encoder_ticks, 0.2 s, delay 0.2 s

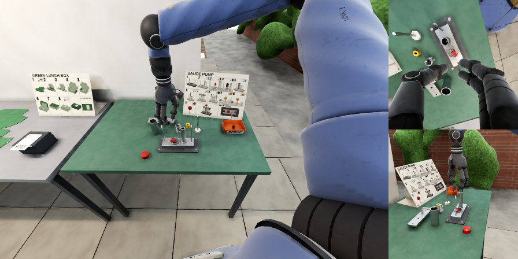R joints 124 30 -116 114 -71 23 42, 685 -114 192, -1 -1 -100, -64 77 0, 24, tips 0 -24 177, 15 22 178, -15 23 178. Torso joints 607. Camera 134 -33 609, 69 -26 -67, -36 -93 0
3460,2389,725,3349,1237,2313,2524,24,0,-24,177,15,22,178,-15,23,178,607

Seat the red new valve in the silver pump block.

3408,2381,709,3356,1271,2253,2531,25,0,-24,177,15,23,178,-15,23,178,607
